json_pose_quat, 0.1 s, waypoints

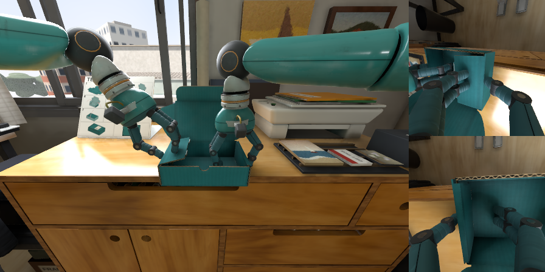R 512 -80 23, 0 -8 -100, 0 100 -8, 58, tips 0 -38 145, 12 37 147, -12 37 147. L 498 92 70, 0 -50 -87, 3 87 -50, 25, tips 0 21 145, 12 -22 147, -12 -20 146. Base. Head 0 23. Camera 198 0 230, 92 0 -39, 0 -100 0
{"right": {"position": [0.512, -0.080, 0.023], "rotation": [0.000, -0.001, 0.999, -0.041], "gripper": 0.058, "thumb": [0.000, -0.038, 0.145], "index": [0.012, 0.037, 0.147], "middle": [-0.012, 0.037, 0.147]}, "left": {"position": [0.498, 0.092, 0.070], "rotation": [0.006, 0.013, 0.966, -0.259], "gripper": 0.025, "thumb": [0.000, 0.021, 0.145], "index": [0.012, -0.022, 0.147], "middle": [-0.012, -0.020, 0.146]}, "base": [0.000, 0.000, 0.000], "head": [0.000, 0.401]}

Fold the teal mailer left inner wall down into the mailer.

{"right": {"position": [0.512, -0.080, 0.011], "rotation": [-0.003, 0.001, 0.999, -0.053], "gripper": 0.067, "index": [0.012, 0.047, 0.148], "middle": [-0.012, 0.046, 0.148]}, "left": {"position": [0.499, 0.091, 0.060], "rotation": [0.001, 0.012, 0.978, -0.208], "gripper": 0.020, "index": [0.012, -0.016, 0.146], "middle": [-0.012, -0.016, 0.146]}, "head": [-0.002, 0.398]}
